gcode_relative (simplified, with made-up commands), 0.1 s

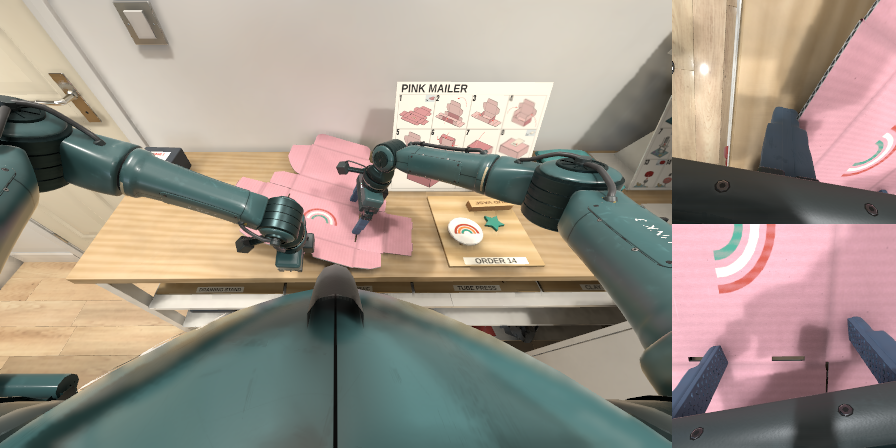R 543 -55 843, 2 30 -95, 100 1 2, 107. L 394 91 865, 25 2 -97, 97 -3 25, 0. Base. Head 0 53. Camera 98 1 1373, 61 0 -79, 0 -100 0

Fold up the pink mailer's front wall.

T1 G91 G1 X0.0 Y0.0 Z0.0 A0.0 B0.0 C0.0 S108.8
T2 G91 G1 X2.6 Y-0.1 Z-2.0 A0.0 B0.0 C0.0 S0.9
M100 (base) 0.4 -0.2 -0.1
